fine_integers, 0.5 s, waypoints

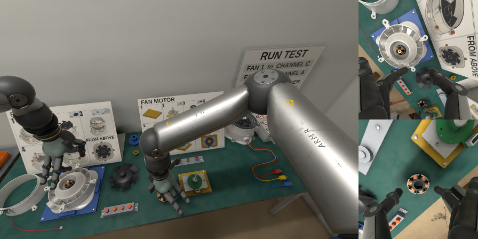R 378 63 50, 1 -1 -100, -60 -80 0, 68, tips 0 -44 145, 23 103 129, 0 42 147, -23 103 129. L 446 399 160, 0 0 -100, 94 -34 0, 43, tips 0 32 145, 23 -101 130, 0 -29 147, -23 -101 130. Base. Camera 138 3 655, 74 0 -68, 0 -100 0
37848,6317,5005,29751,-9957,112,6796,0,-4361,14519,2303,10257,12926,0,4205,14671,-2303,10257,12899,44622,39930,15966,25709,17979,30,4337,0,3184,14483,2303,-10131,13041,0,-2923,14654,-2303,-10131,13041,0,0,0

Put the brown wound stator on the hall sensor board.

37810,6275,1849,29745,-9922,74,6884,0,-4375,14517,2303,10262,12948,0,4235,14669,-2303,10246,12914,44611,39933,15961,25710,17981,29,4304,0,3226,14491,2303,-10282,12977,0,-2902,14679,-2303,-10282,12977,8,7,3
